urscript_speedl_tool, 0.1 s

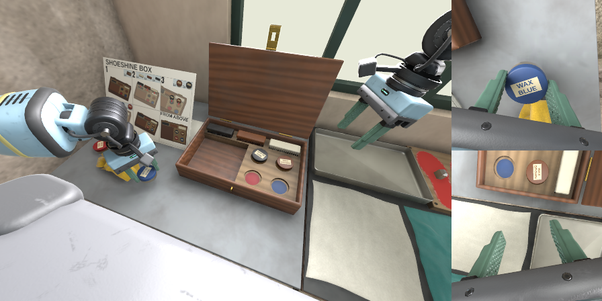R 301 282 289, -24 97 -1, -2 1 100, 61. L -242 435 278, 1 100 2, -77 2 -64, 52. Base. Head 20 50. Camera 504, 0 77 64, 100 0 0

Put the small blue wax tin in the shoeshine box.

speedl(in_tool([0.000, 0.000, 0.000, 0.00, 0.00, 0.00]), a=5) # right
rq_move(114) # right
speedl(in_tool([0.172, -0.146, -0.086, -0.01, 0.03, 0.18]), a=5) # left
rq_move(156) # left
set_base([0.000, 0.000, 0.00])
set_head([0.00, 0.00])
